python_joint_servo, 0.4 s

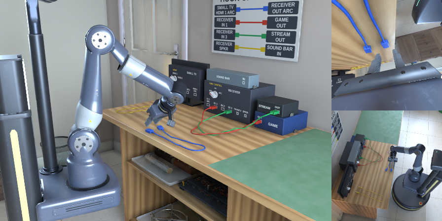R joints 12 17 104 40 86 -132, 357 81 49, -20 69 -69, -96 -29 -1, 36. Torso joints 275. Base. Camera -114 -1179 478, 38 89 -27, 92 -40 -1
arm.servo_j([0.212, 0.305, 1.822, 0.690, 1.498, -2.308])
arm.gripper.move(0.036)
torso.move(0.275)
base.move(0.000, 0.000, 0.000)

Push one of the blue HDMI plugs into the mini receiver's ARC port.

arm.servo_j([0.183, 0.353, 1.883, 0.722, 1.403, -2.353])
